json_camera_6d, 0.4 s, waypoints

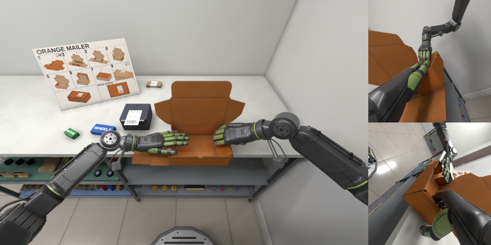R 177 82 603, -2 31 95, -100 -1 -2, 64, tips 15 12 124, 21 93 124, 4 89 125, -12 83 122, -27 86 110. L -61 134 602, 54 58 61, -82 51 24, 29, tips 56 -104 74, 27 -143 97, 4 -153 102, -17 -145 97, -44 -121 86. Base. Head 0 47. Camera 1338, 0 -68 -73
{"right": {"position": [0.177, 0.082, 0.603], "rotation": [-0.007, 0.950, -0.312, -1.000, -0.014, -0.021], "gripper": 0.064, "thumb": [0.015, 0.012, 0.124], "index": [0.021, 0.093, 0.124], "middle": [0.004, 0.089, 0.125], "ring": [-0.012, 0.083, 0.122], "little": [-0.027, 0.086, 0.110]}, "left": {"position": [-0.061, 0.134, 0.602], "rotation": [0.177, 0.631, -0.755, -0.825, 0.513, 0.236], "gripper": 0.029, "thumb": [0.056, -0.104, 0.074], "index": [0.027, -0.143, 0.097], "middle": [0.004, -0.153, 0.102], "ring": [-0.017, -0.145, 0.097], "little": [-0.044, -0.121, 0.086]}, "base": [0.000, 0.000, 0.000], "head": [0.000, 0.819]}

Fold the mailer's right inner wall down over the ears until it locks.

{"right": {"position": [0.182, 0.082, 0.578], "rotation": [0.001, 0.819, -0.574, -1.000, -0.015, -0.023], "gripper": 0.059, "thumb": [0.015, 0.010, 0.124], "index": [0.021, 0.084, 0.125], "middle": [0.004, 0.084, 0.126], "ring": [-0.012, 0.084, 0.122], "little": [-0.027, 0.087, 0.109]}, "left": {"position": [-0.062, 0.146, 0.609], "rotation": [0.179, 0.592, -0.786, -0.837, 0.511, 0.194], "gripper": 0.030, "thumb": [0.056, -0.103, 0.075], "index": [0.027, -0.143, 0.097], "middle": [0.004, -0.153, 0.102], "ring": [-0.018, -0.145, 0.098], "little": [-0.043, -0.110, 0.097]}, "base": [0.000, 0.000, 0.000], "head": [0.000, 0.819]}
